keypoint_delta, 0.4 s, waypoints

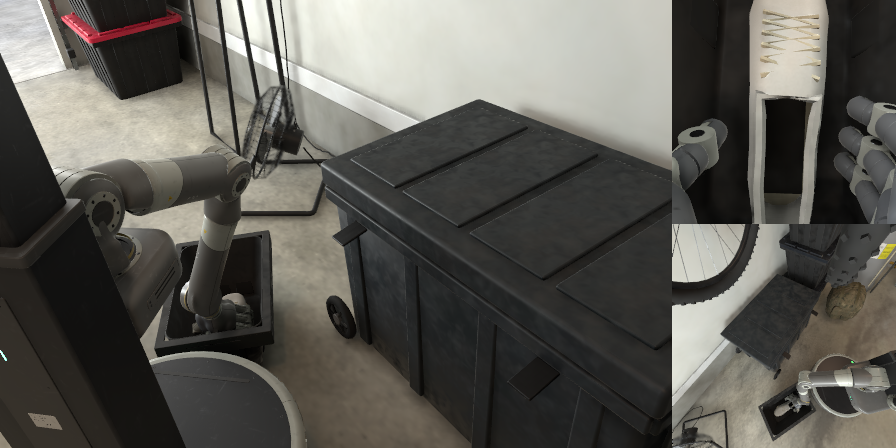R -453 1193 1216, -2 89 46, 99 -4 11, 106, tips 0 -66 176, 30 65 178, 0 63 178, -30 64 178. Camera 1273, -6 57 82, 99 10 0

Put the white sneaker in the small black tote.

R500436497496500501505499501t500498500i500499500m500501500r500501500
